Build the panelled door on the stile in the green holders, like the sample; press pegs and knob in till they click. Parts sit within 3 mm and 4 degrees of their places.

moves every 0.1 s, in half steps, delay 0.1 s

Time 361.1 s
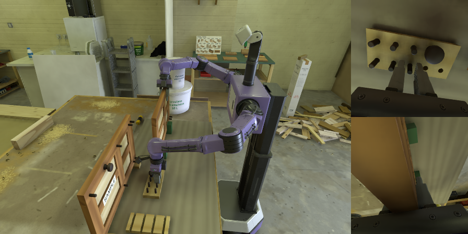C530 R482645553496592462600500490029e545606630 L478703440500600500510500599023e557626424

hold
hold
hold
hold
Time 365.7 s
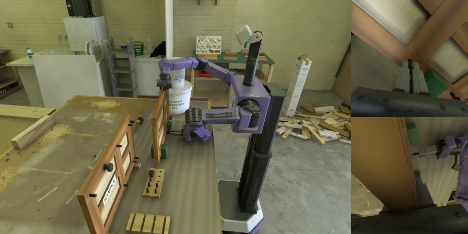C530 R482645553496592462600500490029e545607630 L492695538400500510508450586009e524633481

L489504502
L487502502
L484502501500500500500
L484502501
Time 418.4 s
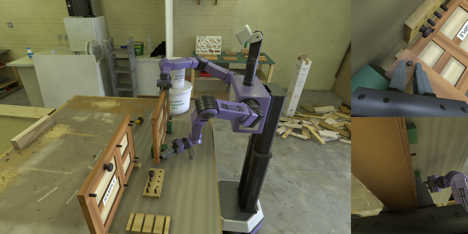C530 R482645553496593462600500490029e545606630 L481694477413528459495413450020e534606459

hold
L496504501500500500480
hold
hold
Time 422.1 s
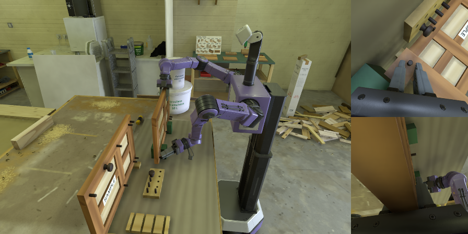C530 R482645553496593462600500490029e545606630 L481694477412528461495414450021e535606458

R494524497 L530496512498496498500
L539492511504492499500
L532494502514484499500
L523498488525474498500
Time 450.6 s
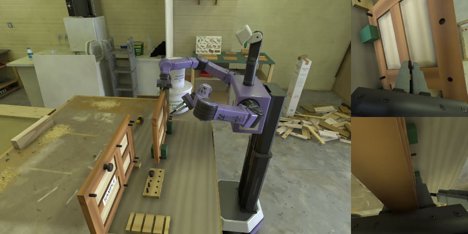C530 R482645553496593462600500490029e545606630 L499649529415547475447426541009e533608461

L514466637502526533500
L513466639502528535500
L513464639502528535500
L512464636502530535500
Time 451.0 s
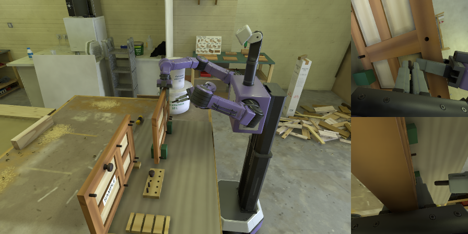C530 R482645553496593462600500490029e545606630 L502642552405529488469417546009e531603482

L505466629500530535500
L487472605498526532500
L470480576497520528500
L455488545497514518500
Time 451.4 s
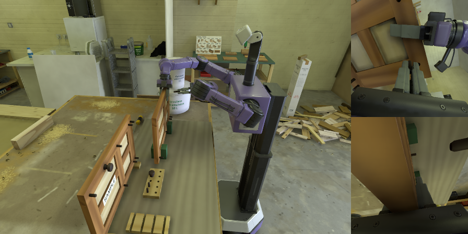C530 R482645553496593462600500490029e545606630 L504636574400509504494413549009e533602498

L449496521498508510500
L458500507
hold
hold
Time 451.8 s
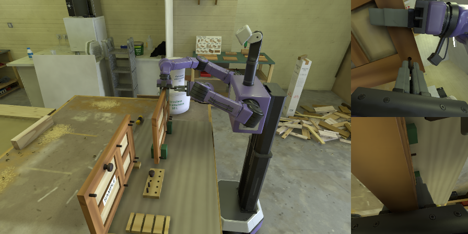C530 R482645553496593462600500490029e545606630 L498635580400500510505413550009e531606499

hold
hold
hold
L492502501
L488502500
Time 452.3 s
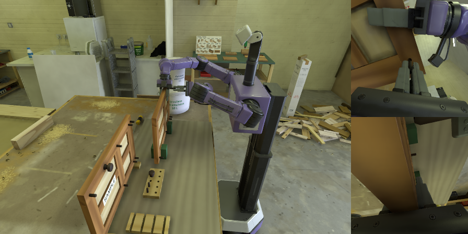C530 R482645553496593462600500490029e545606630 L497635580400500510505413550009e531606498

L486502499498500498500
L484502501
L481502503
L481504503
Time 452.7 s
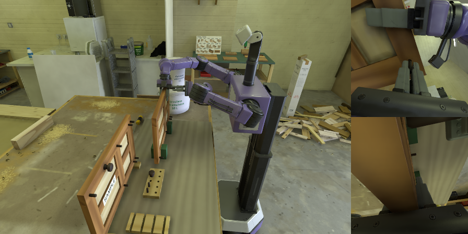C530 R482645553496593462600500490029e545606630 L495634580400501510504414550009e531607498

L484504501
hold
hold
hold
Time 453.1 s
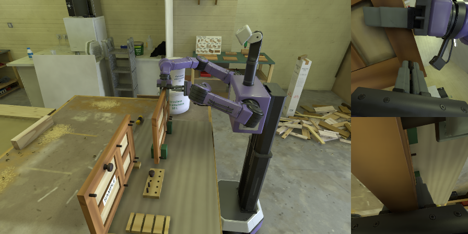C530 R482645553496593462600500490029e545606630 L494634580400501510504414550009e530608497

hold
L490502500
L486502501
L482502501
L479504502
L479504502
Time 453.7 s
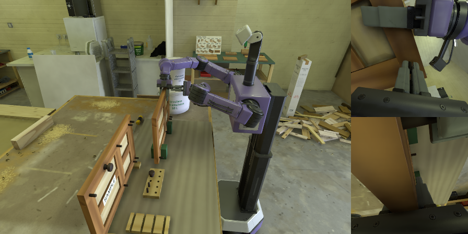C530 R482645553496593462600500490029e545606630 L492634581400501510504414550009e530609497

L479504502
L480502500
L480502500
L479502502
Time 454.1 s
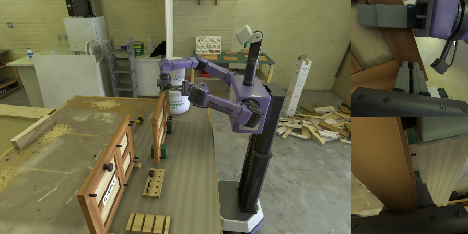C530 R482645553496593462600500491029e545606630 L490634581400501510504414550009e529610497

L475502502
L473502501
L469504502
L496504501
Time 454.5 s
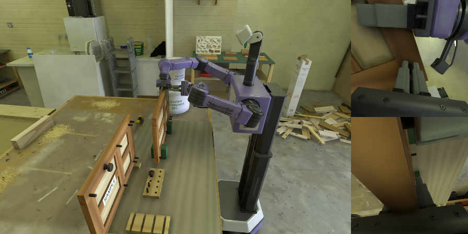C530 R482645553497593462600500491029e545607629 L489634581401501510504414550009e529611496

hold
L500502500
hold
hold
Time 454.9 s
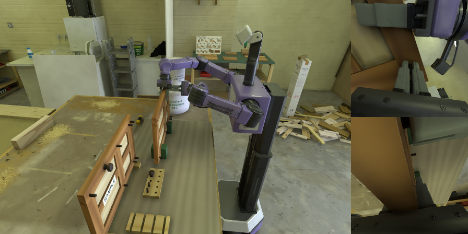C530 R482645553496593462600500491029e545606630 L489634581400501510504414550009e529610497

hold
L498502498
L500502498
L500504498
hold
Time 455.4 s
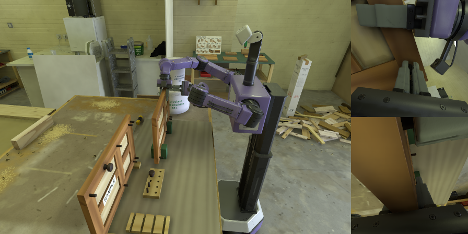C530 R482645553496593462600500491029e545606630 L490634581400501510504414550009e529610496

hold
hold
L494502501502498500500
hold
hold
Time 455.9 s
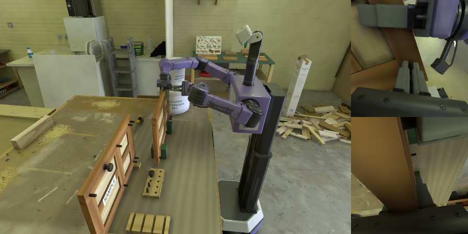C530 R482645553496593462600500491029e545606630 L490634581400500509504413550009e529610497

L494502499500500500511
hold
hold
hold
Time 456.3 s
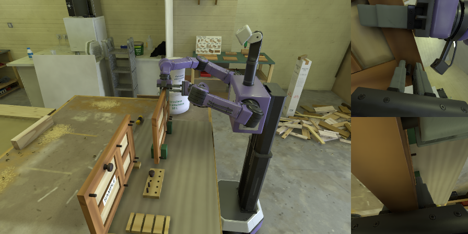C530 R482645553496593462600500491029e545606630 L490634581400500509505413550020e529610497

L498504500
L521504498
L541504497
L539502497
hold
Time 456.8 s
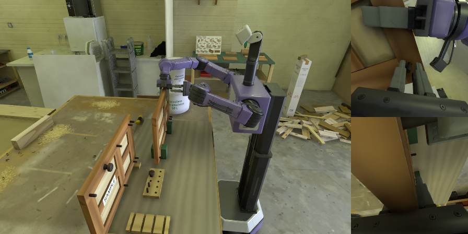C530 R482645553496593462600500491029e545606630 L493635580400500509505413550020e530608498

hold
hold
hold
L494502501500500498480
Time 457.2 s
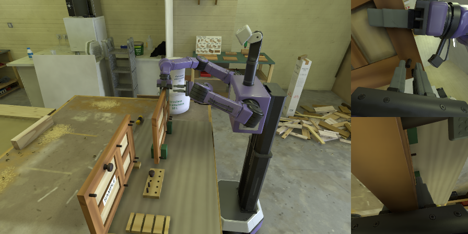C530 R482645553496593462600500491029e545606630 L497634580400500509505413550020e531606498

hold
hold
hold
L490504500
L482504501
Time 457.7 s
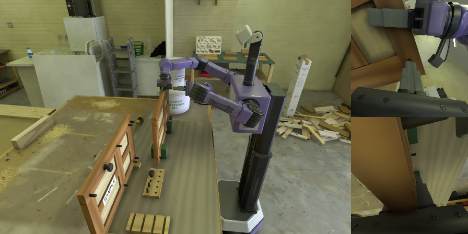C530 R482645553496593462600500491029e545606630 L497634580400501509504413550000e531607498

L475504502
L471502503
L471502503
L471504503
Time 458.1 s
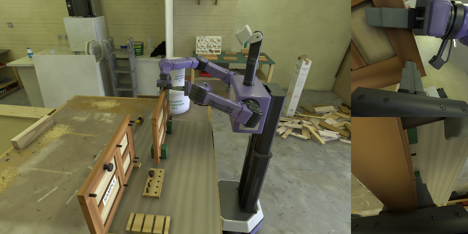C530 R482645553496593462600500491029e545606630 L494634580400501509504413550000e530608498

L471504503
hold
L475504502
hold
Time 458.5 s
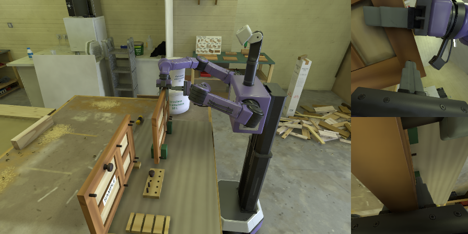C530 R482645553497593462600500491029e545607629 L493634581400500510504413549000e530609497

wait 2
L496504497
L515506495
L531506485501498492500
L538506470503496484500
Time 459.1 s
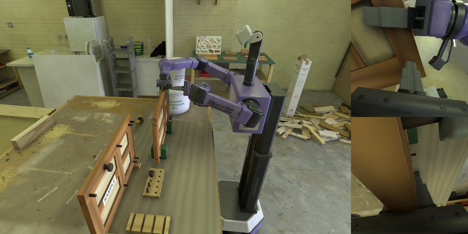C530 R482645553497593462600500491029e545606630 L493634581400500509504413549000e530608497

L529504442507492473500
L517504416508486465522
L506502391512482459500
L502500376512480457500
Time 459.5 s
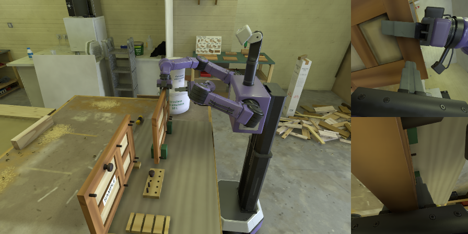C530 R482645553496593462600500491029e545606630 L500635572401513506491412547005e530606492

L498500365510480457500
L497500361508482459500
L495500359503482460500
L495500359501484462500
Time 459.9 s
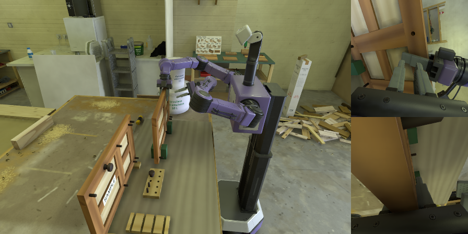C530 R482645553496593462600500491029e545606630 L501634551407536497466415539022e530608472

L493502358499484463500
L493504360496486465500
L489508360494488464500
L487510359492490464500
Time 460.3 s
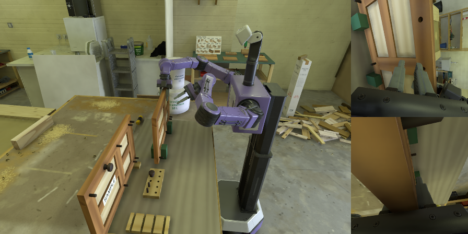C530 R482645553496593462600500491029e545606630 L501634527417555490446424535022e536612450

L485514361490494466500
L483518363490496466500
L480526364488500465500
L476532365488504465500
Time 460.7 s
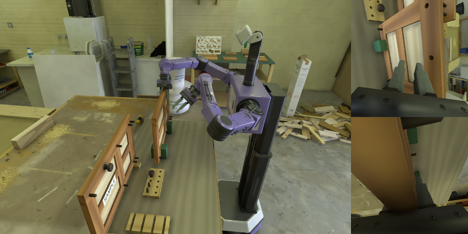C530 R482645553496593462600500491029e545606630 L500635506428568484432436536022e549618432

L471538369486508467500
L468544374486512467500
L463556379486516467500
L458564387486518467500
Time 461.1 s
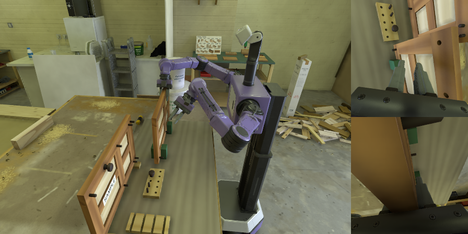C530 R482645553496593462600500491029e545606630 L496641481444581480421456543022e562623421

L454574394488522467500
L451580402488524467500
L448588409489528470500
L444594417491528470500
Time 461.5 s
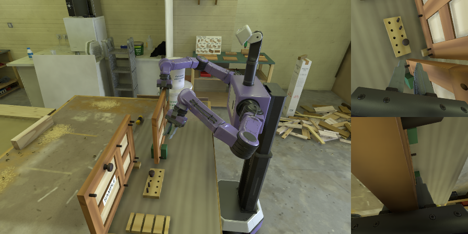C530 R482645553496593462600500491029e545606630 L489653462458589480421475556022e569627417

L441600424495530473500
L440602428497528473500
L444598431496526475500
L449586434496522479500
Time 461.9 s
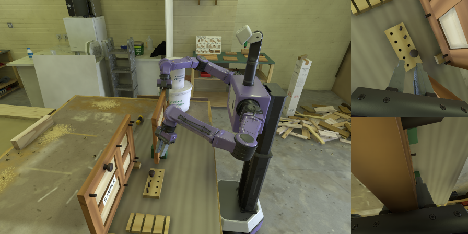C530 R482645553496593462600500491029e545606630 L480669449471594483429491569022e568629418

L460564442497516485500
L472542454498508491500
L483522472499504496500
hold
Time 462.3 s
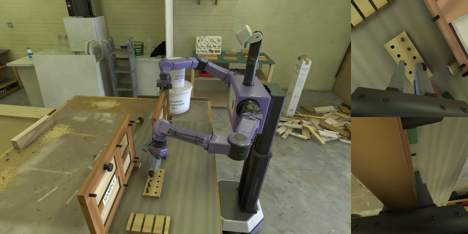C530 R482645553496593462600500491029e545606630 L474681438480597484436499577022e564631420

R496524497
hold
hold
L488518498
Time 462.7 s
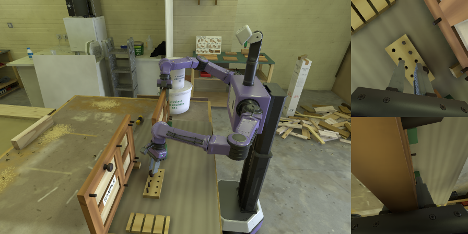C530 R482645553496593462600500491029e545606630 L473682436480597484436500577022e563631420

L483536495
Re497512506 L477560490e486520508
L476574487e484526509
L478578488
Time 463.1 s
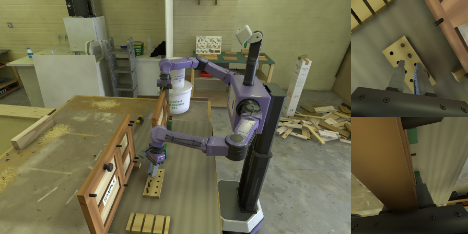C530 R482645553496593462600500491029e545606630 L471688435480597484436500577022e562632421

L480574488
L483560491
L487546494
L492528497
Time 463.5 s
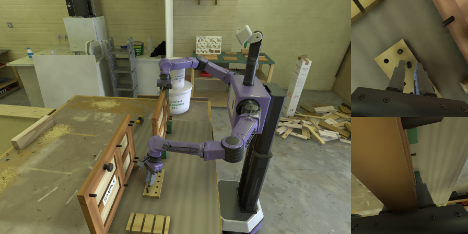C530 R482645553496593462600500491029e545606630 L468699433480597484436500577022e559636422

hold
hold
L496504501500502500478
hold
